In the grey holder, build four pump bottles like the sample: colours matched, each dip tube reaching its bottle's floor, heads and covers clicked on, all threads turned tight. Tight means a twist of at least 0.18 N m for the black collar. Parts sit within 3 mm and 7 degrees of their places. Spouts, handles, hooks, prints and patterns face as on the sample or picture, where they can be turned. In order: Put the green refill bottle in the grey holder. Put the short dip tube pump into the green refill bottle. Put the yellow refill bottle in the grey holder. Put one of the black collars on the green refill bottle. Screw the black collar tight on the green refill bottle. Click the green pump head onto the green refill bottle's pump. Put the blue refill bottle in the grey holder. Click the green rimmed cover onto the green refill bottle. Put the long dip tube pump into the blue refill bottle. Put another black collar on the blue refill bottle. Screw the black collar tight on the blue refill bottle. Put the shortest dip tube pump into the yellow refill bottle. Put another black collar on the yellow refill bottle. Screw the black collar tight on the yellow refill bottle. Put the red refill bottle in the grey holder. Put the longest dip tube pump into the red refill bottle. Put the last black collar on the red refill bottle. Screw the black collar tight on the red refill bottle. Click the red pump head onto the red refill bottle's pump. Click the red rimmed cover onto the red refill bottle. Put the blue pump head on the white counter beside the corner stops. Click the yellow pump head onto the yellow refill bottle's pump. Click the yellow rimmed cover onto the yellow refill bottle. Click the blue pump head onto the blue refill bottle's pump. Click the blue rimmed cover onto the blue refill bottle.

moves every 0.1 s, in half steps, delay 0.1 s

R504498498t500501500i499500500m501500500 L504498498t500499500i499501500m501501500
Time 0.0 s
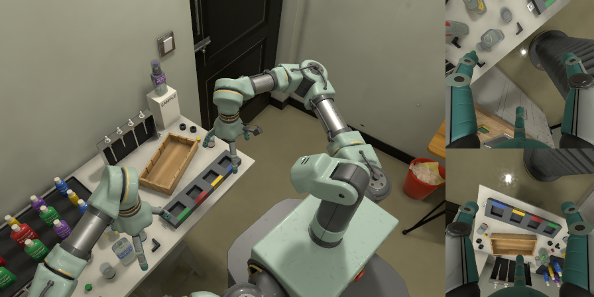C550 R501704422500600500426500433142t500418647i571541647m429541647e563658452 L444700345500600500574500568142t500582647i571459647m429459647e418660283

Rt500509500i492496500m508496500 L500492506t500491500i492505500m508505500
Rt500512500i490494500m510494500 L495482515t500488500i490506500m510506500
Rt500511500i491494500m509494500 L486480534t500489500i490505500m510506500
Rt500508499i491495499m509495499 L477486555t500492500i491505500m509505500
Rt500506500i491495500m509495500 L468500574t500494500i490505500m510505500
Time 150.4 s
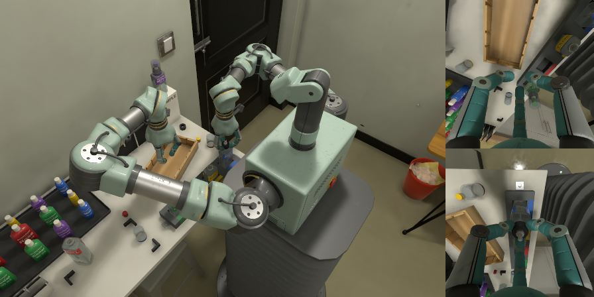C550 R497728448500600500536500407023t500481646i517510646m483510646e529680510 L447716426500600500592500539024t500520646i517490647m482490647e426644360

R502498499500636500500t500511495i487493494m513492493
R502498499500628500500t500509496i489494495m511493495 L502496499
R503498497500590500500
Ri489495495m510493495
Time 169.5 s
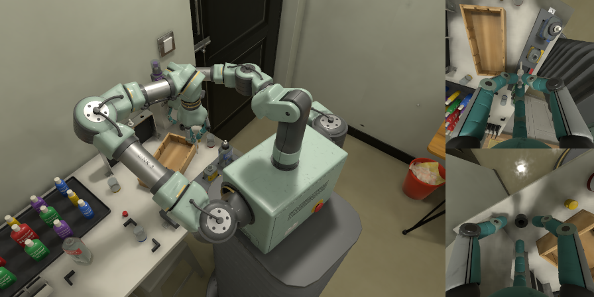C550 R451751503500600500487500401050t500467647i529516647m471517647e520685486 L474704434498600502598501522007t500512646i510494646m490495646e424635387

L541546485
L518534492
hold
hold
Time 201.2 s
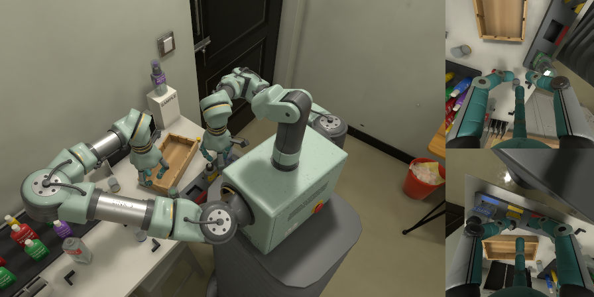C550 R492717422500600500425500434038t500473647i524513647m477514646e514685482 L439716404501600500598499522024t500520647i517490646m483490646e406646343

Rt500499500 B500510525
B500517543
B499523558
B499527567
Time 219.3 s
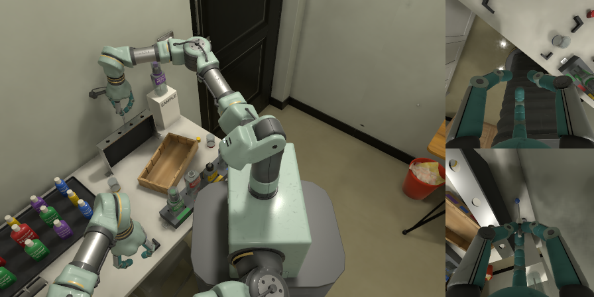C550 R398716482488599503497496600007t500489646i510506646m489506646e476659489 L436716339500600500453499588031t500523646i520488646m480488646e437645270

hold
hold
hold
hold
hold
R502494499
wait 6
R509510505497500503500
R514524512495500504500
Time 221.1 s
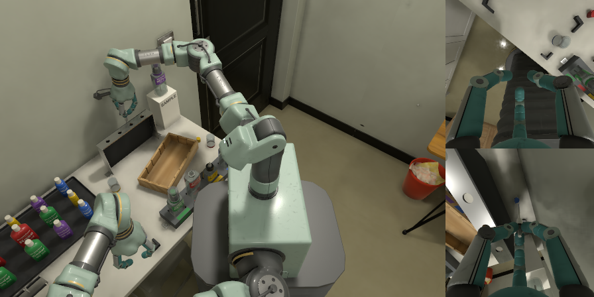C550 R400721484486599501497499600007t500489646i510506646m489506646e479663491 L436716339500600500453499588031t500523646i520488646m480488646e437645270

R486498476497500499500
R477496466
R473496461497500497500
R473496461497500497500
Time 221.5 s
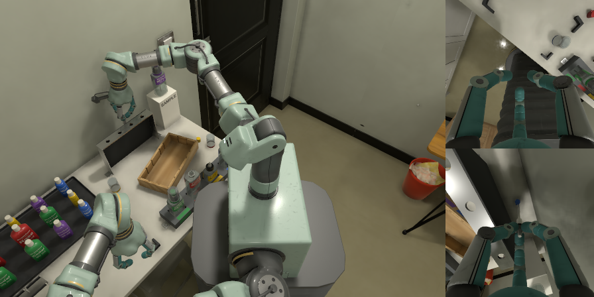C550 R397723481486599500497500600007t500489646i510506646m489506646e476663490 L436716339500600500453499588031t500523646i520488646m480488646e437645269

R482496473
hold
hold
hold
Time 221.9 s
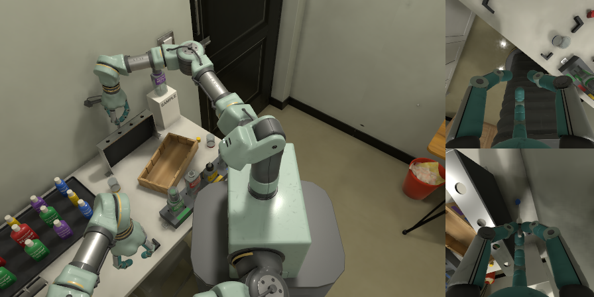C550 R393723476488599498497502600007t500489646i510506646m489506646e471662487 L436716339500600500453499588031t500523646i520488646m480488646e437645270

hold
hold
hold
R503496501
R502496504
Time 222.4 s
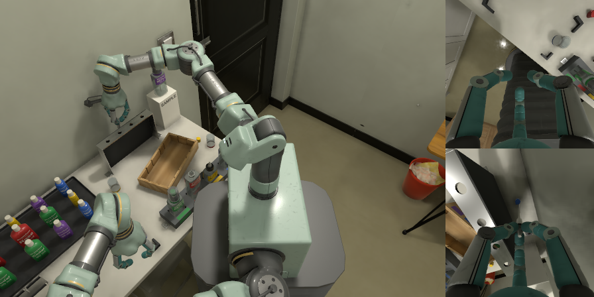C550 R393723476487599498497502600007t500489646i510506646m489506646e471662487 L436716339500600500453499588031t500523646i520488646m480488646e437645270

R501496502
R497496493
R488496477499500498500
R478496462497500497500
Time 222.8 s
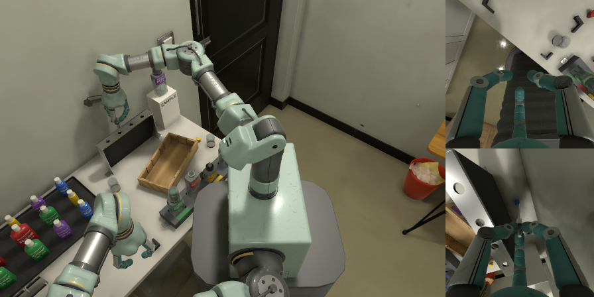C550 R393723476487599498497502600007t500489646i510506646m489506646e471662487 L436716339500600500453499588031t500523646i520488646m480488646e437645270

R469496452496500495500
R470498454
R480496467
hold
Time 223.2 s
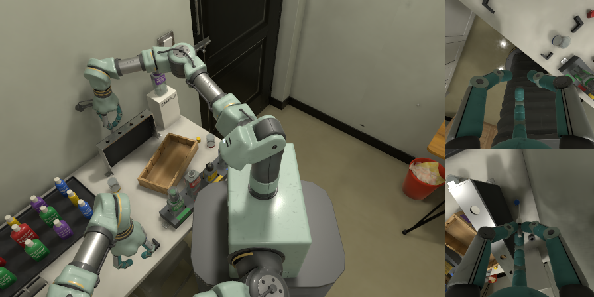C550 R388723469490599496497504600007t500489646i510506646m489506646e464661482 L436716339500600500453499588031t500523646i520488646m480488646e437645270

R502496495
hold
hold
Rt499512494i486490490
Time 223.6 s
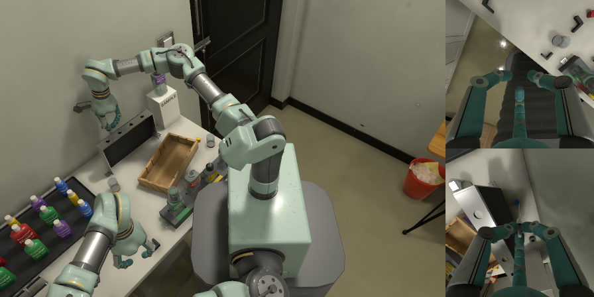C550 R387723468490599496497504600007t500489646i510506646m489506646e463661482 L437716339500600500453499588031t500523646i520488646m480488646e437645270

hold
hold
hold
hold
hold
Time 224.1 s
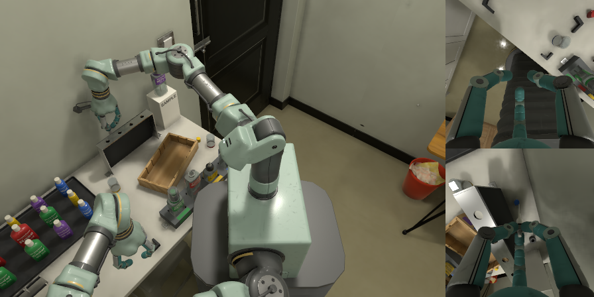C550 R387723468490599496497504600007t500489646i510505646m489506646e463661482 L436716339500600500453499588031t500523646i520488646m480488646e437645270

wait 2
R506496500
R508496499
R507496497
R500496489499500498500
R489496479
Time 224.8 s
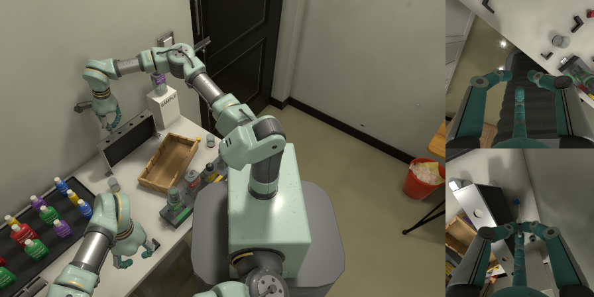C550 R387723468490599496497504600007t500489646i510505646m489506646e464661482 L436716339500600500453499588031t500523646i520488646m480488646e437645270

R480496467498500496500
R475496461500500496500
R472496459500500496500
R472496459500500496500t499512494i486491491m517488488
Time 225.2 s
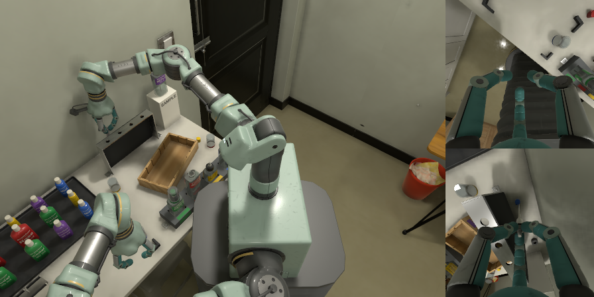C550 R385723464491600495497505600007t500489646i510505646m489506646e459660478 L436716339500600500453499588031t500523646i520488646m480488646e437645270

R473496461500500496500
R482496473
hold
Rt499512494
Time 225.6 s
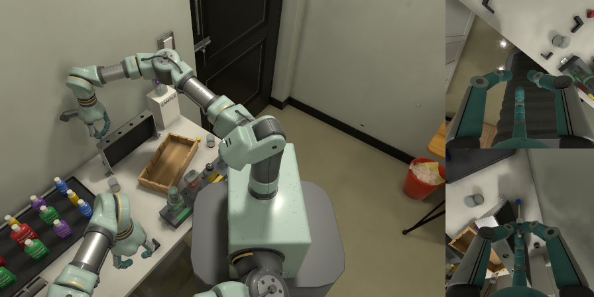C550 R380722458494600495497505600007t500489647i510505646m489506646e453660472 L436716339500600500453499588031t500523646i520488646m480488646e437645270

Rt499512494
Rt499512494
Rt499512494
R503496497t499512494
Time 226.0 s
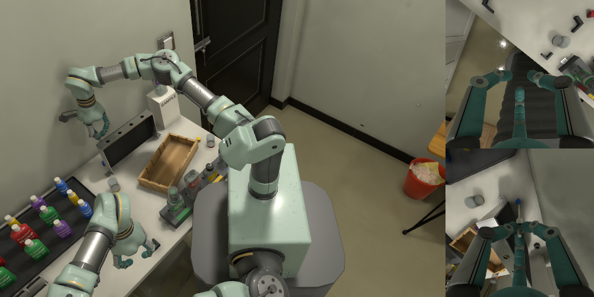C550 R379722457495600495497504600007t500489647i510505646m489506646e452660472 L436716339500600500453499588031t500523646i520488646m480488646e437645270

Rt499512494
Rt499512494
Rt499512494
Rt499512494
Rt499512494
Rt499512494
Rt499512494
Rt499512494
Rt499512494
Rt499512494
Rt499512494
Rt499512494
Rt499512494
R500496496506500500500t499512494
R497496493510500498500t499512494
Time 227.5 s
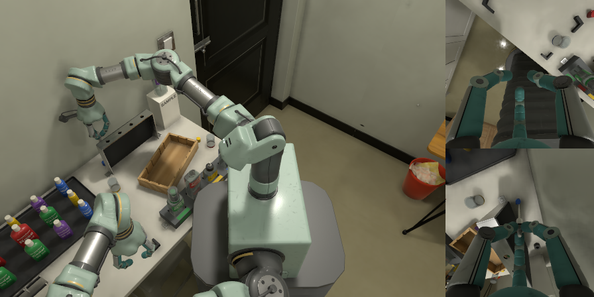C550 R379722457495600496497504600007t500489647i510505646m489506646e452660472 L436716339500600500453499588031t500523646i520488646m480488646e437645270

R495496487t499512494
R494496485t499512494
R491496478t499512494
R488496470497500497500t499512494
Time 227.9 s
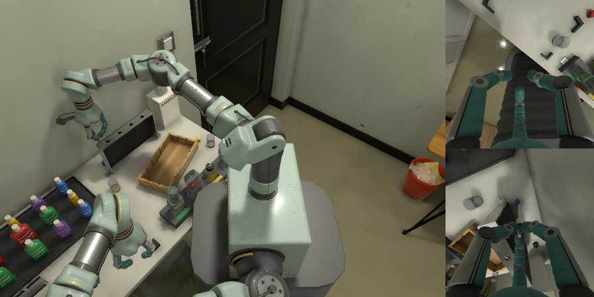C550 R378722455496600500498500600007t500489647i510505646m489506646e450659470 L436716339500600500453499588031t500523646i520488646m480488646e437645270

R484496466t499512494
R480496463494500496500t499512494
R480498463494500496500t499512494
R483498464493498494500t499512494
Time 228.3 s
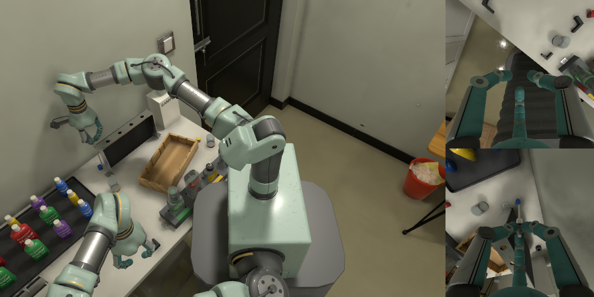C550 R374722450498600497498503600007t500489647i510505646m489506646e446659465 L436716339500600500453499588031t500523646i520488646m480488646e437645270

R490498476t499512494
Rt499512494
Rt499512494
R506496498t499512493m517489488
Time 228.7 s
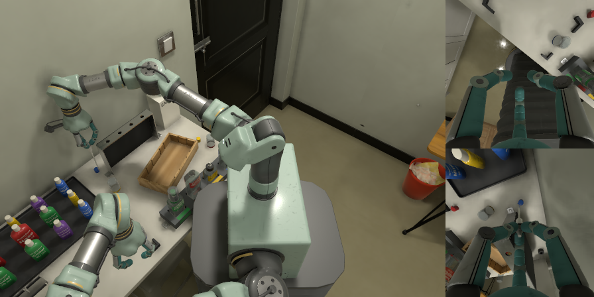C550 R372722446500600495497505600007t500489647i510505646m489506646e443660460 L436716339500600500453499588031t500523646i520488646m480488646e437645270

Rt499512493
Rt499512493
Rt499512494m517489489
Rt499512494
Rt499512494
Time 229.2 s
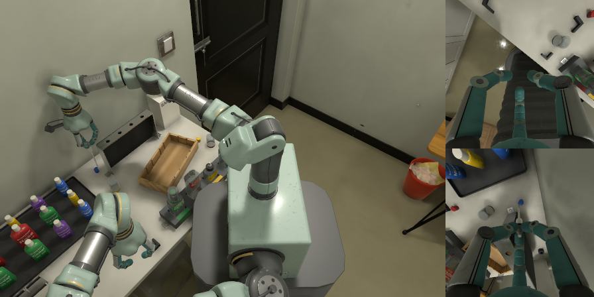C550 R372722446500600495497505600007t500488646i510505646m489506646e443660460 L436716339500600500453499588031t500523646i520488646m480488646e437645270

Rt499513494
Rt499513494m517489488
Rt499513493
Rt499512494
Rt499512494
Rt499512494m517489489
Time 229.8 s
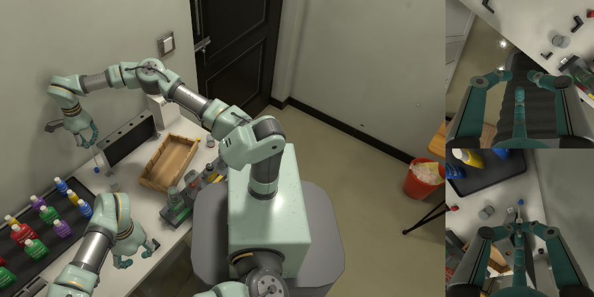C550 R372722446500600495497505600007t500488646i510505646m489506646e443660460 L436716339500600500453499588031t500523646i520488646m480488646e437645270

Rt499512494
Rt499512494
Rt499512494
Rt499512494
R504496498t499512494
R511498506502502504500t499512494
R517498515501502508500t499512494
R517498519500500511500t499512494
R508496518500500511500t499512494i486492492
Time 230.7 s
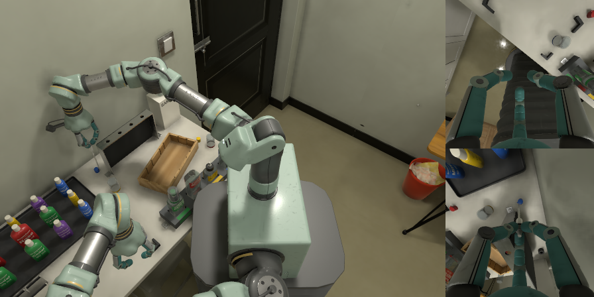C550 R373723447498600495497505600007t500488646i510505646m489506646e444660463 L436716339500600500453499588031t500523646i520488646m480488646e437645270

R500496511500500511500t499512494
R494496502500500511500t499512494
R496496495t499513493m517488488
R499496487t498513493
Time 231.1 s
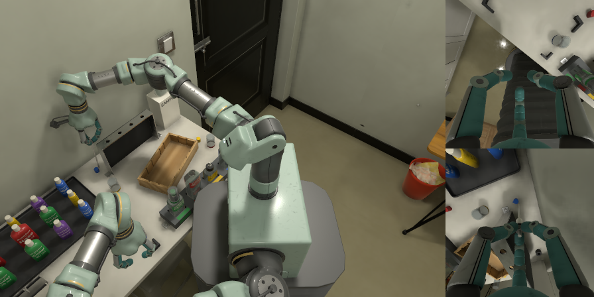C550 R373723450492600495497505600007t500489646i510505646m489506646e448660467 L436716339500600500453499588031t500523646i520488646m480488646e437645270

R498496468503500497500t498513493
R492496449506500489500t498512494m517489489
R487496436508500484500t498512494
R486496434508500484500t498512494
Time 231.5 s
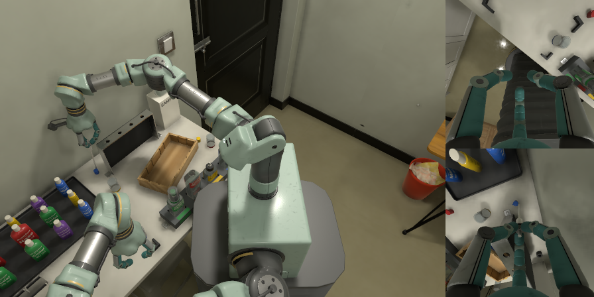C550 R372722446492600496497503600007t500489646i510505646m489506646e446660464 L436716339500600500453500588031t500523646i520488646m480488646e437645270

R492496454t498513493
R499496477t498513493
Rt498512493
Rt498512494
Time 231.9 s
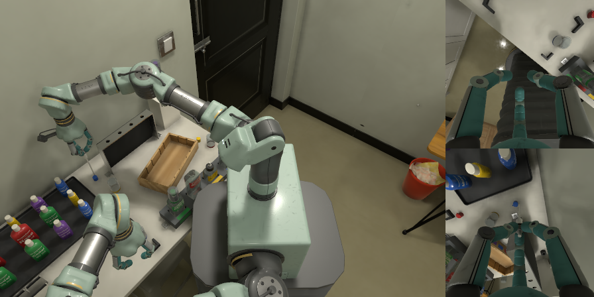C550 R370722437500600500497500600007t500489646i510505646m489506646e439659455 L436716339500600500453499588031t500523646i520488646m480488646e437645270

Rt498512494
Rt498513494
Rt498513493m517489488
Rt498513493
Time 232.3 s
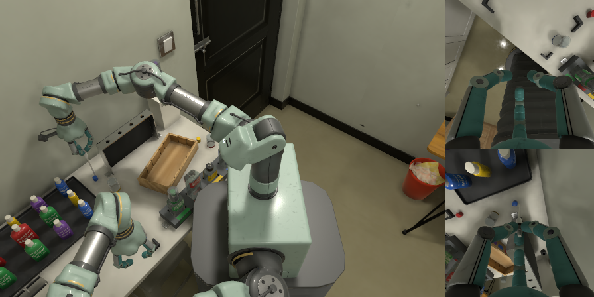C550 R370722438500600500497500600007t500488646i510505646m489506646e439659455 L436716339499600500453499588031t500523646i520488646m480488646e437645270

Rt498512494
Rt498512494i486491491m517489489
Rt498512494
Rt498512494
Rt498512494
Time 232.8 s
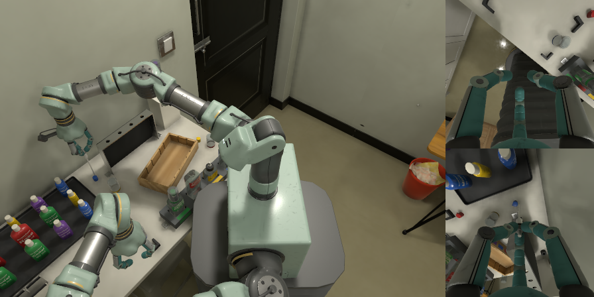C550 R370722438500600500497500600007t500489646i510505646m489506646e439659455 L436716339500600500453499588031t500523646i520488646m480488646e437645270

R504498498t498512494
Rt498512494
R504498500t498512494
Rt498512494
Rt498512494
Rt498512494
Rt498512494
Rt498512494
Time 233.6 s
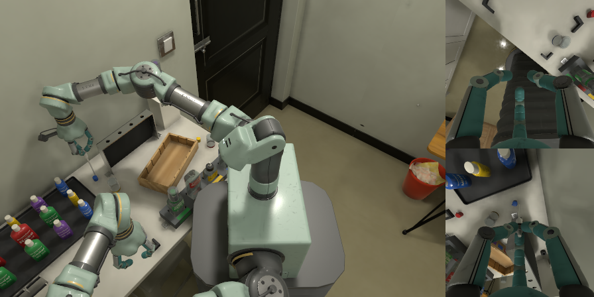C550 R370722438500600500497500600007t500489646i510505646m489506646e439659455 L436716339500600500453499588031t500523646i520488646m480488646e437645270

Rt498512494
Rt498512494i486492491
Rt498512494
Rt498512493
Rt498513494
Rt498513494
Rt498512494
Rt498512494
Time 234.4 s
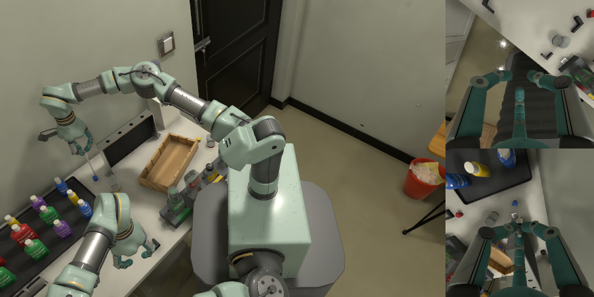C550 R370722438500600500497500600007t500489647i510506646m489506646e439659455 L436716339500600500453499588031t500523646i520488646m480488646e437645270

Rt498512494
R505496496t498513493
R505496491t498513493
R506496482t498512494
R509496470t498512494
R511496459t498512494
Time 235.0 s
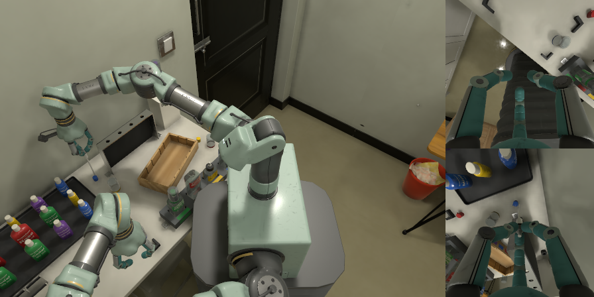C550 R370722437500600500497500600007t500489647i510506646m489506646e439659455 L436716339500600500453499588031t500523646i520488646m480488646e437645270

R511498454t498512494
R510498461t498512494
R507498475t498512494
Rt498512494i487491491
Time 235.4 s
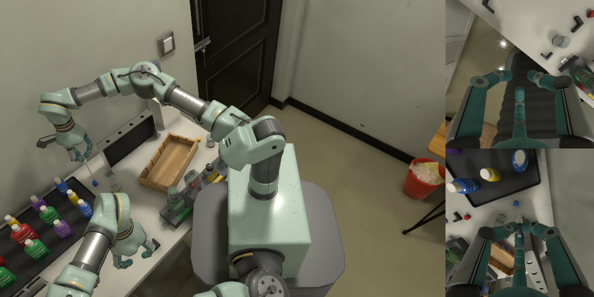C550 R371722430500600500497500600007t500489647i510506646m489506646e439658454 L436716339500600500453499588031t500523646i520488646m480488646e437645270

R503496497t498512494
Rt498512494
Rt498512493
Rt498512493
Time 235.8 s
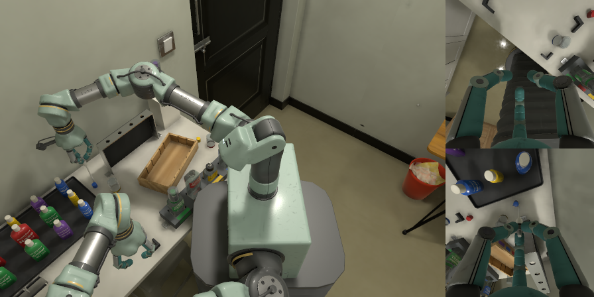C550 R372722429500600500497500600007t500489647i510505646m489506646e439658453 L436716339500600500453499588031t500523646i520488646m480488646e437645270

Rt498512493
Rt498512494m517489488
Rt498512494
Rt498512494
Rt498512494m517489489
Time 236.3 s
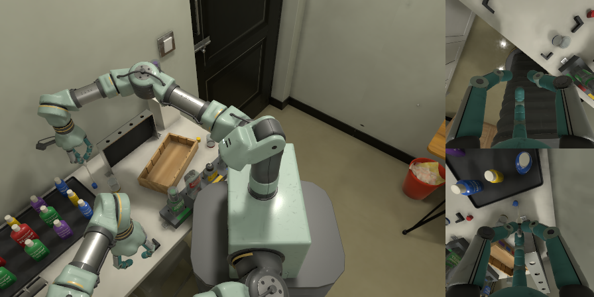C550 R372722429500600500497500600007t500488646i510505646m489506646e439658453 L436716339500600500453499588031t500523646i520488646m480488646e437645270

Rt498512494
Rt498512494
Rt498512494
Rt498513494
Rt498513494
Rt498513494i486492492
Rt498513494
Rt498512494
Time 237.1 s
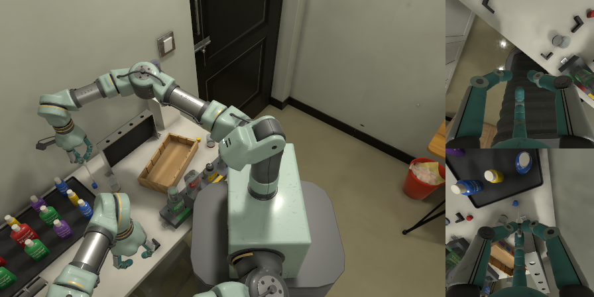C550 R372722429500600500497500600007t500488647i510505646m489506646e439658453 L436716339500600500453499588031t500523646i520488646m480488646e437645270

R504486500t498512493
R503470503t498513493
R502440504t498512493
R503408501t498512494
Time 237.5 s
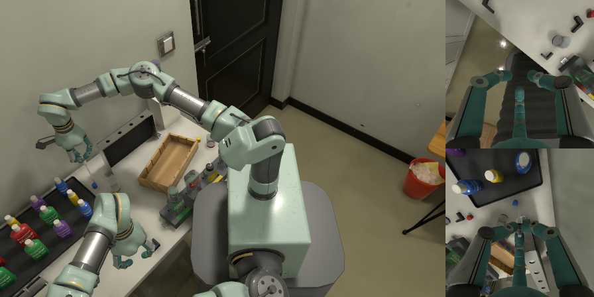C550 R372721429500600500497500600007t500489646i510505646m489506646e439657453 L436716339500600500453499588031t500523646i520488646m480488646e437645270

R504384500502500499500t498512494m516489489
R509370505502502499500t498512494
R515368515t498513493
R524370531504504500500t498513493m517489488
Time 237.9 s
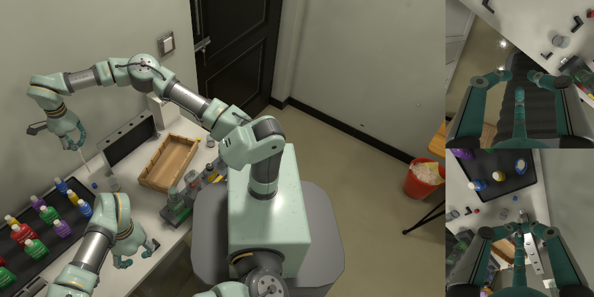C550 R372703430500600500497500600007t500489646i510505646m489506646e440648450 L436716339500600500453499588031t500523646i520488646m480488646e437645270

R535386553t498512494
R546406574507504501500t498512494m517489489
R559438595504504500500t498512494m516489489
R566466607506504500500t498512494
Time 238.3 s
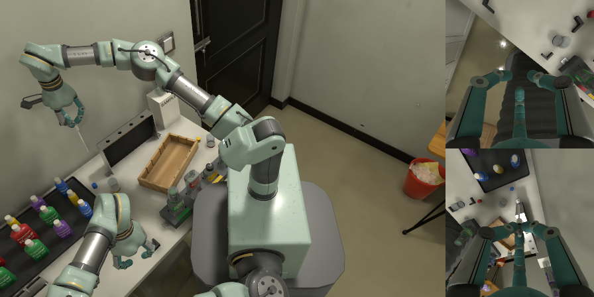C550 R376683438499600502499498600007t500489646i510505646m489506646e446636450 L436716339500600500453499588031t500523646i520488646m480488646e437645270

R568496612504506500500t498512494
R567518611506506500500t498513494m517489489
R567536609507506501500t498513494
R564550603t498513494
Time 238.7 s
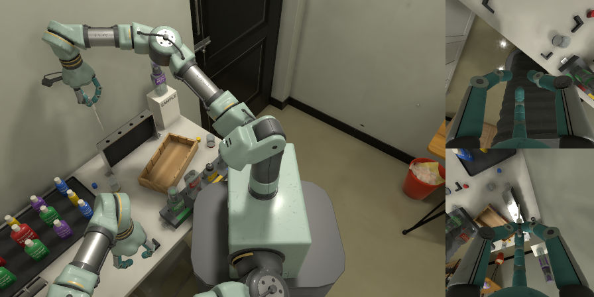C550 R386679455499600505502495600007t500489646i510505646m489506646e457634464 L436716339500600500453499588031t500523646i520488646m480488646e437645270

R560562598505504502500t498512494e554554579
R558570593504504500500t498512493e550564573
R556580587504504500500t498512493
R551588581504504500500t498512493
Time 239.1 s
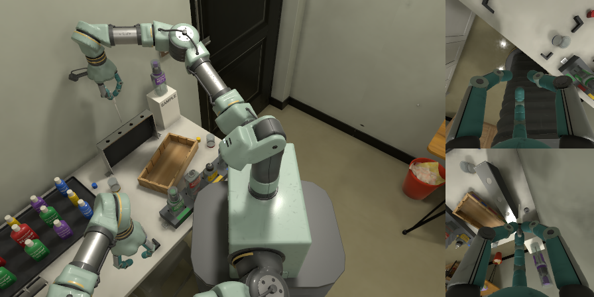C550 R398691476498600509505491599007t500489647i510506646m489506646e469642479 L436716339500600500453499588031t500523646i520488646m480488646e437645270

R544592569505504502500t498513494
R535592553t498513494
R525582535504502500500t498512494
R517564519t498512494
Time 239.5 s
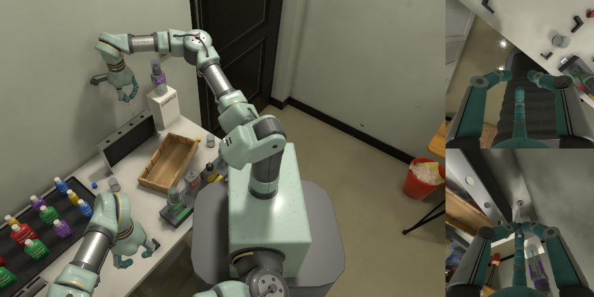C550 R406707490498599511507489599007t500489647i510506646m489506646e478653488 L436716339500600500453499588031t500523646i520488646m480488646e437645270

R508540508t498512493
Rt498513493
R503502497t498512494
Rt498512494i486492491
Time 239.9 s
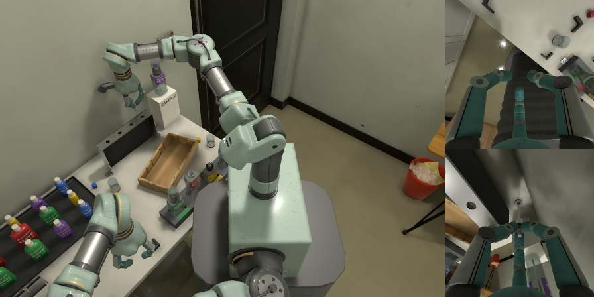C550 R407716493498599513508488599007t500489646i510505646m489506646e479658490 L436716339500600500453499588031t500523646i520488646m480488646e437645269

Rt498512494
Rt498513494
Rt498513494m516489489
Rt498513493
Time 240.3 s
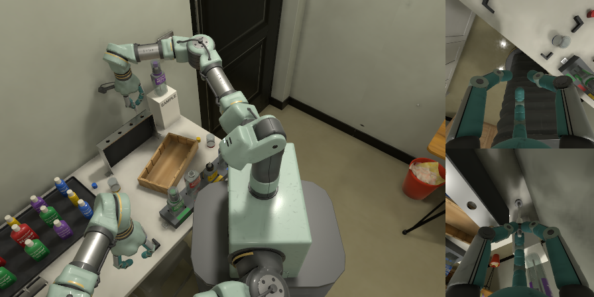C550 R407717492498599512508488599007t500489647i510506646m489506646e479658490 L436716339500600500453499588031t500523646i520488646m480488646e437645270

Rt498512493
Rt498512493
Rt498512494
Rt498512494
